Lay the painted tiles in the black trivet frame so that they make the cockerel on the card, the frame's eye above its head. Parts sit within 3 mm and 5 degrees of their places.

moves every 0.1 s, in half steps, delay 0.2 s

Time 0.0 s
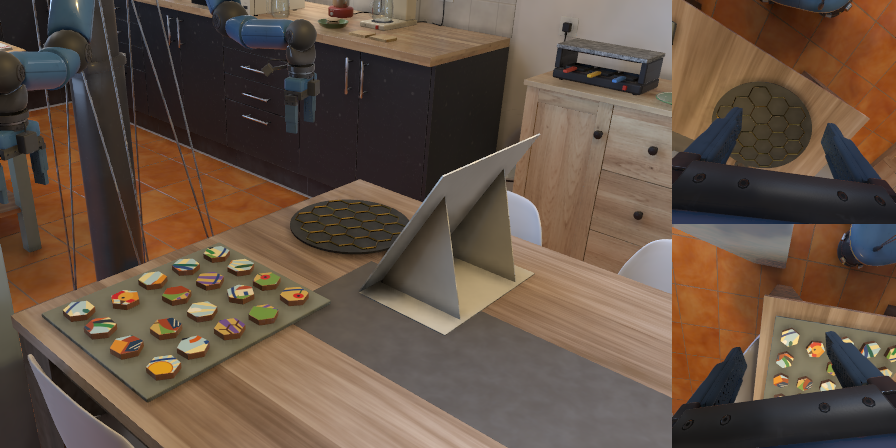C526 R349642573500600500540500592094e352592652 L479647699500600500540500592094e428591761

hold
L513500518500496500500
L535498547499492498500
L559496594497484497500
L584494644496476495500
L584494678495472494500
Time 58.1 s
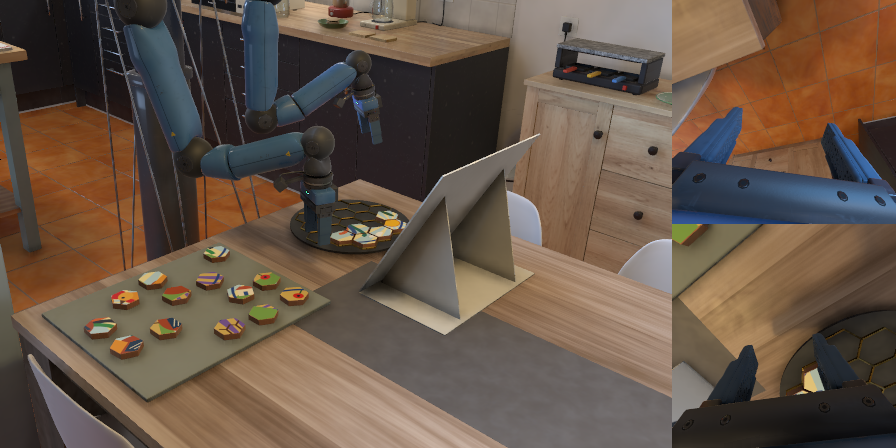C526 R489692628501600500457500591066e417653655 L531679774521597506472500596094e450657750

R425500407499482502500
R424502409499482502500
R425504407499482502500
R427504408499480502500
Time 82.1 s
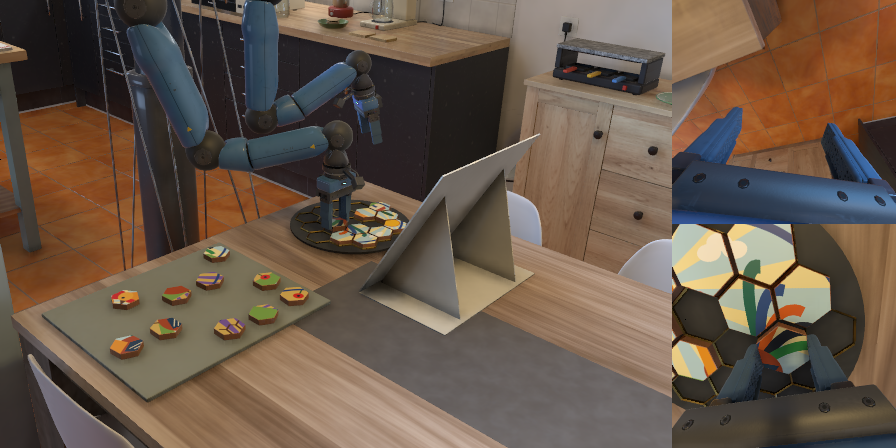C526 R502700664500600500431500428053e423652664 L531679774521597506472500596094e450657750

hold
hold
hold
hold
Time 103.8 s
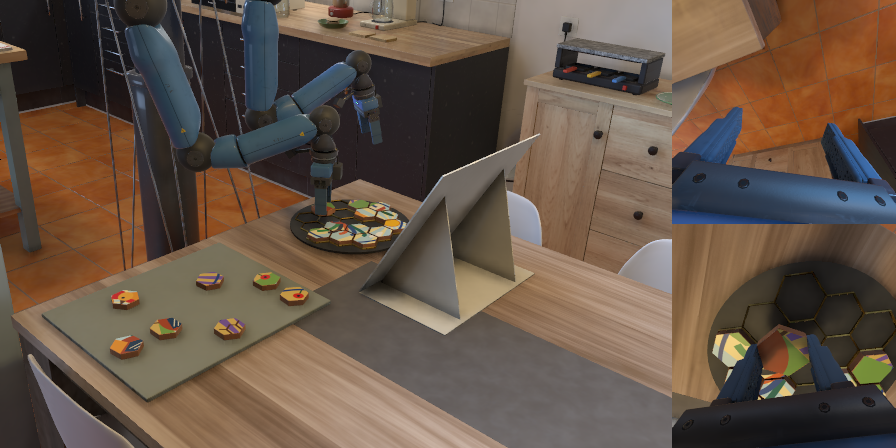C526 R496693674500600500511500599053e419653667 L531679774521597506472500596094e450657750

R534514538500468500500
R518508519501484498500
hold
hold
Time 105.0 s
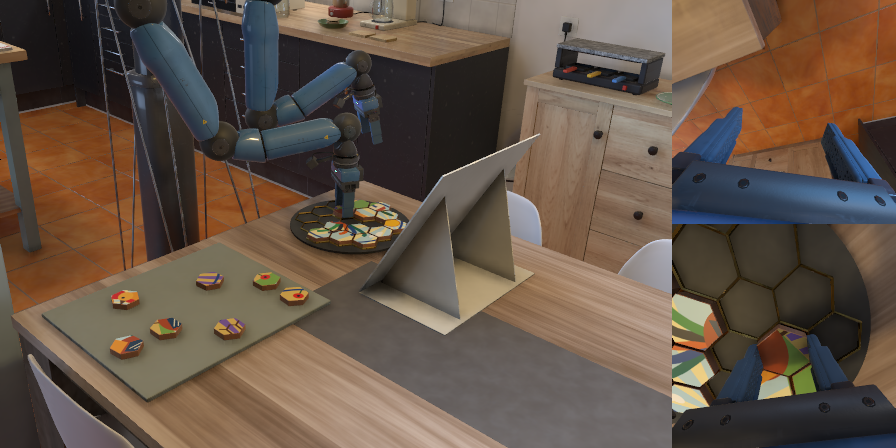C526 R508702688500600500472500596053e430648672 L531679774521597506472500596094e450657750

hold
hold
hold
hold
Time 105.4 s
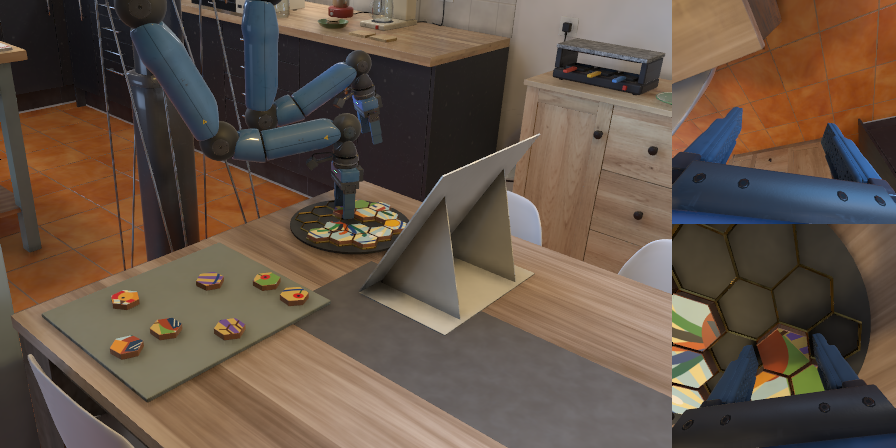C526 R508702688500600500472500596066e430648672 L531679774521597506472500596094e450657750

R498478496
R495458491500502500500
R482458474500510500500
R467468452500518500500
R450478427500528500500
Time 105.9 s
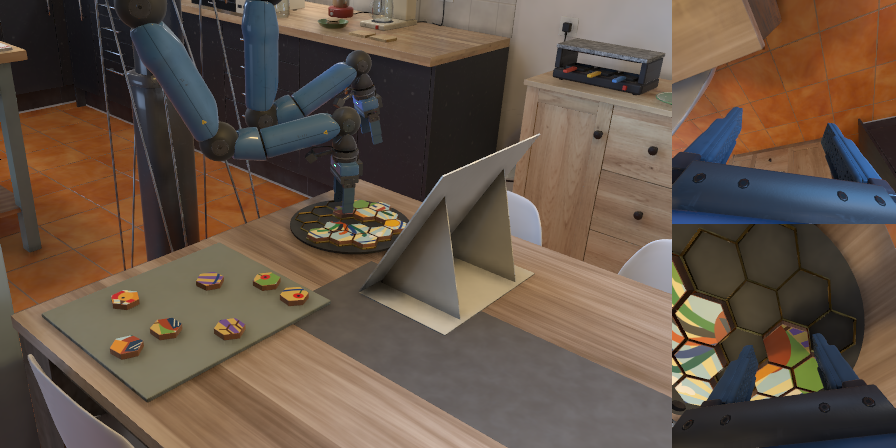C526 R507697686501600500474500596066e430648672 L531679774521597506472500596094e450657750

R438488410500534500500
R433496400500536500500
R431498396500538503500
R431500396500538503500
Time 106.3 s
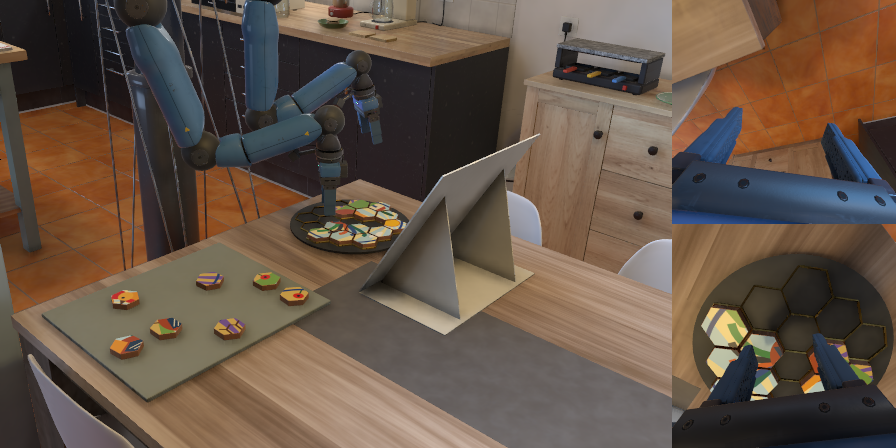C526 R496692669501600500495500600066e420653666 L531679774521597506472500596094e450657750

R432502398499538502500
R431502396497538500500
R431500396497538500500
R429500395499538502500
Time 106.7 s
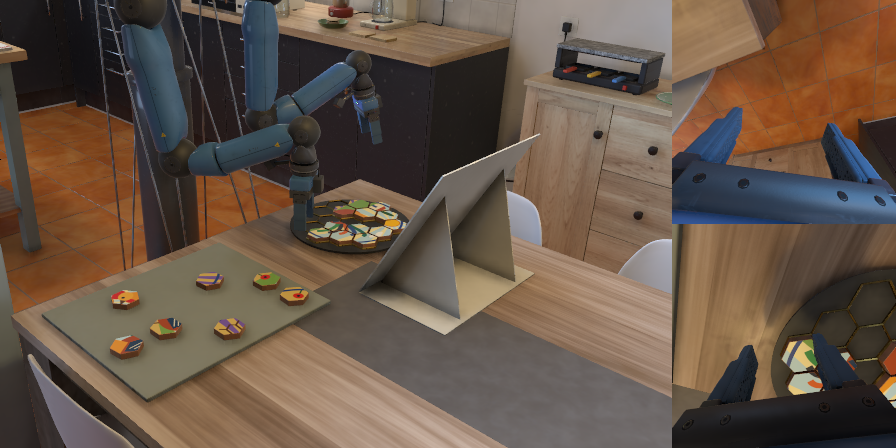C526 R481692647500600501524499597066e407656661 L531679774521597506472500596094e450657750

R429502395500538500500
R431502396499538502500
R431500396499538502500
R431500396499538502500
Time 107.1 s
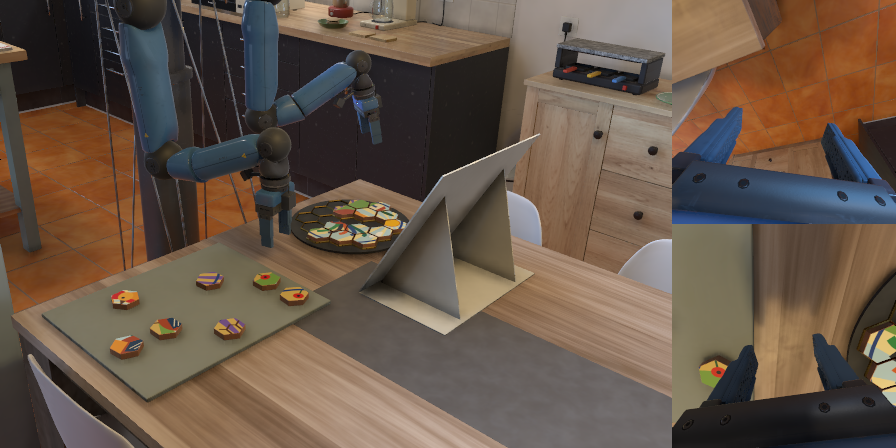C526 R465693624501600501551499586066e398657660 L531679774521597506472500596094e450657750

R430502394499538502500
R430502394497538500500
R430500394497538500500
R431500396499538502500
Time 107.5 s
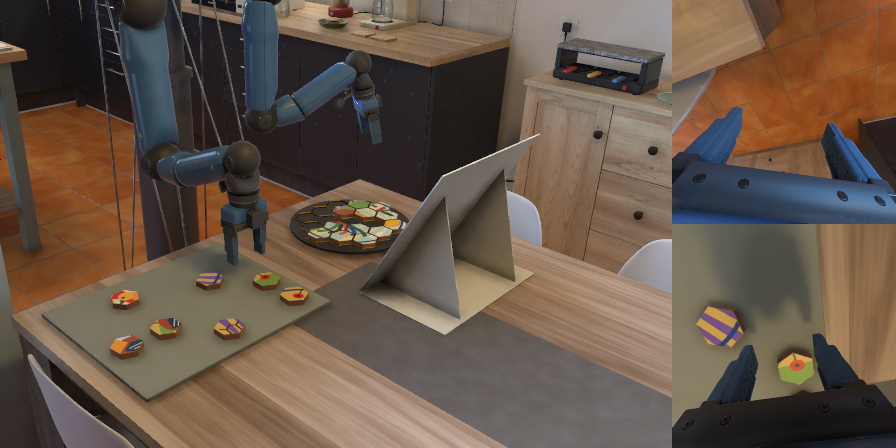C526 R450693602501600501573498568066e397657658 L531679774521597506472500596094e450657750

R432500395499538502500
R430500394499538502500
R430500394499538502500
R430500394498538503500
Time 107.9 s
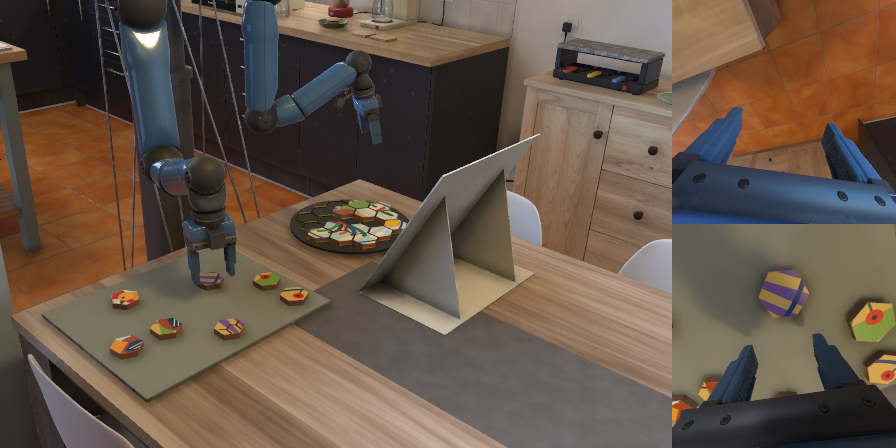C526 R435693579501600501590498545066e399656649 L531679774521597506472500596094e450657750

R430500394498538503500
R430502394499538502500
R429502395500536500500
R433506400499536502500
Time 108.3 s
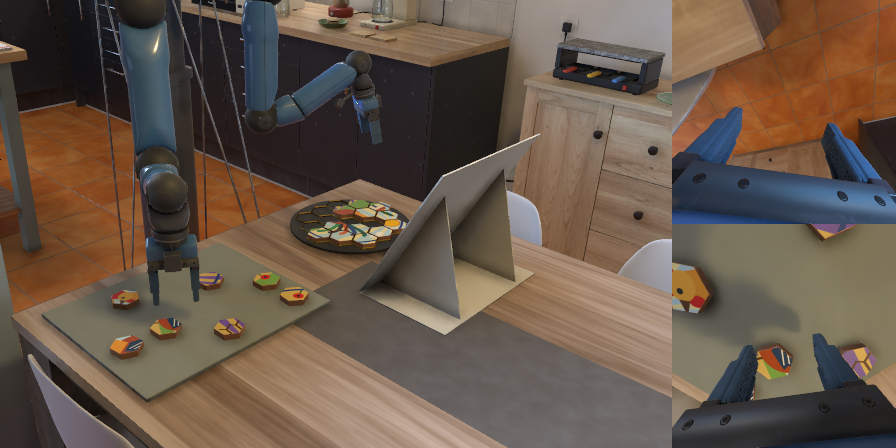C526 R420693556500600501598499517066e400652634 L531679774521597506472500596094e450657750

R441510409497532500500
R457512431497524500500
R471514455499516502500
R484508478499508502500
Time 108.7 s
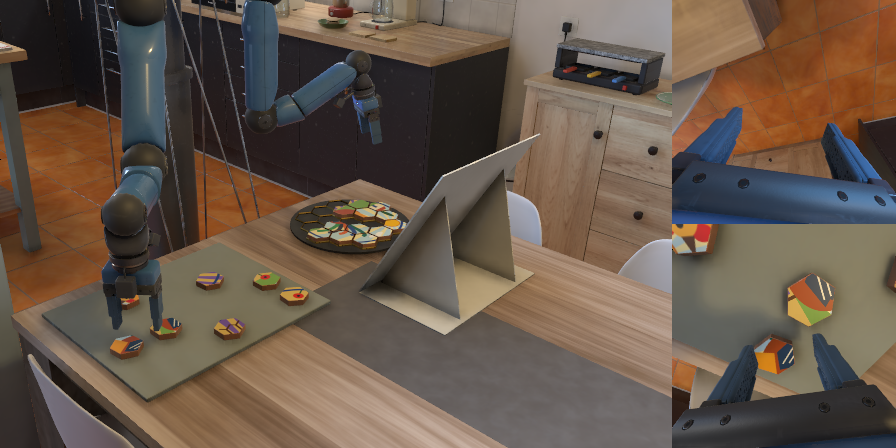C526 R406695536501600501600499492066e397644617 L531679774521597506472500596094e450657750

R496502492
hold
hold
R500498500
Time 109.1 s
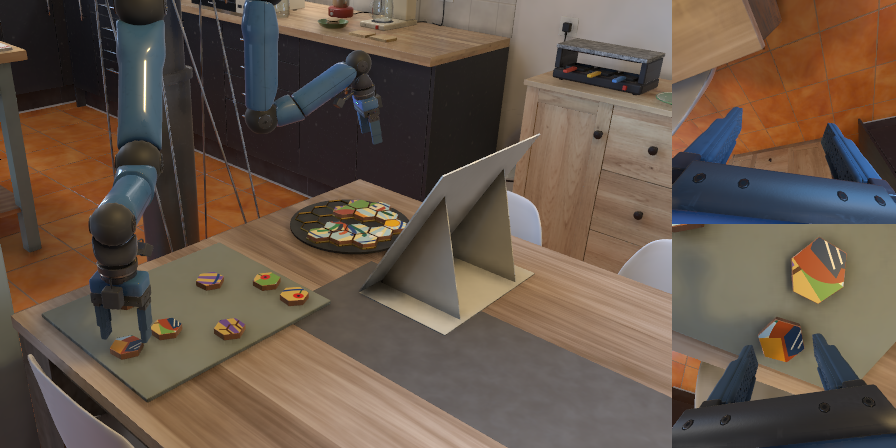C526 R404697532500600500599500487066e396640611 L531679774521597506472500596094e450657750

hold
R499504502
R496512502500496500500
R495518504500494500500
R498522503
R499522502
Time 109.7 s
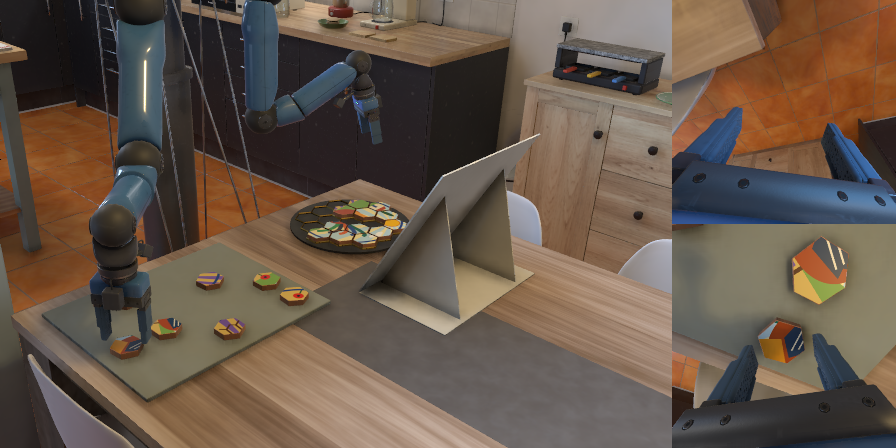C526 R403698532500600500599500488066e396641612 L531679774521597506472500596094e450657750

R500516500
R501508498500500500480
R500504500
hold
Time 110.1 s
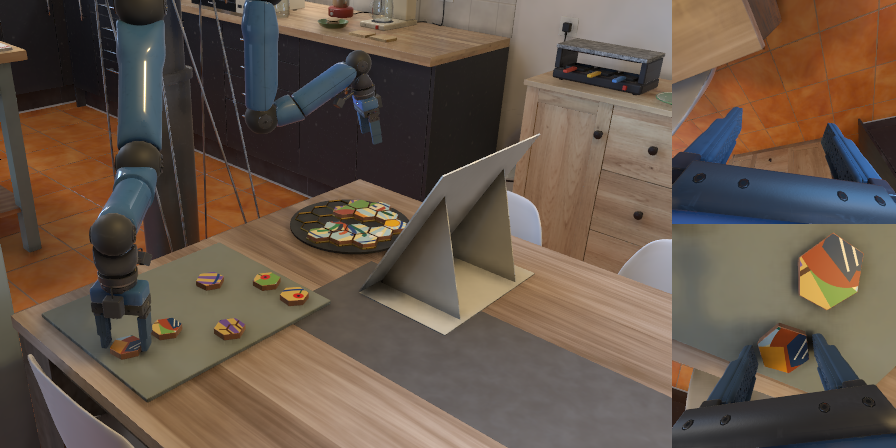C526 R403702533500600500599500490066e396641612 L531679774521597506472500596094e450657750

hold
hold
hold
hold
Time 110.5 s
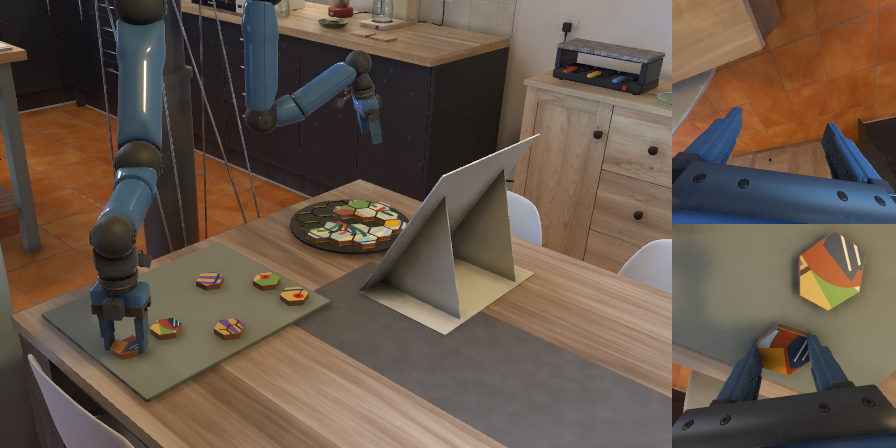C526 R403703533500600500599500490053e396641612 L531679774521597506472500596094e450657750

R502476501500498500500
R505456506500494500490
R519458527500484500500
R537468551500472500500
R558478572500456500500
